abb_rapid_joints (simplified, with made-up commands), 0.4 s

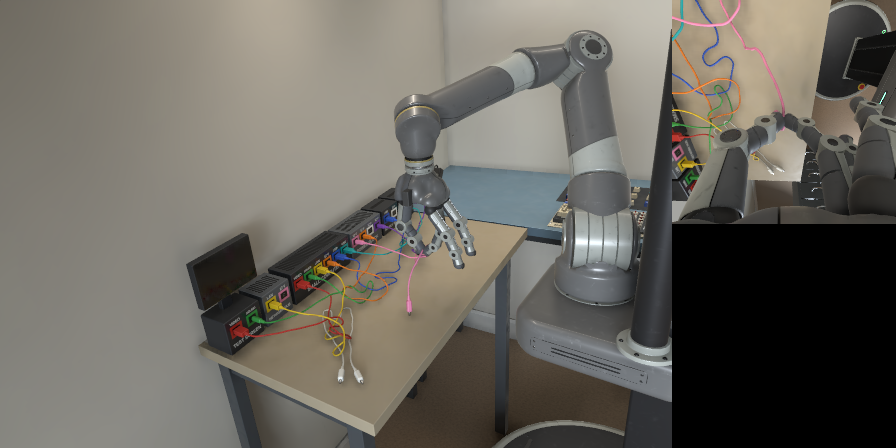R joints 70 43 116 128 -67 93 -148, 381 112 156, 1 0 -100, -100 -5 -1, 0, tips 0 -10 176, 30 94 176, 0 7 178, -30 95 176. Torso joints 606. Base. Camera -143 940 653, 63 -67 -40, -76 -64 -13
MoveAbsJ [70.3,42.6,115.7,127.5,-66.8,92.6,-148.0], v10, fine, tool0;
g_MoveTo 0.0;
Set_thumb [0.0,-10.2,176.4];
Set_index [30.3,94.4,176.2];
Set_middle [0.0,7.4,178.5];
Set_ring [-30.3,94.6,176.2];
Set_torso [605.8];
Set_base [0.0,0.0,0.0];

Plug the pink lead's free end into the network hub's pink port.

MoveAbsJ [70.8,45.5,109.6,132.1,-70.0,86.9,-148.6], v150, fine, tool0;
Set_thumb [0.0,6.2,168.4];
Set_index [30.3,94.7,176.4];
Set_middle [0.0,-16.7,165.8];
Set_ring [-30.3,95.1,175.8];
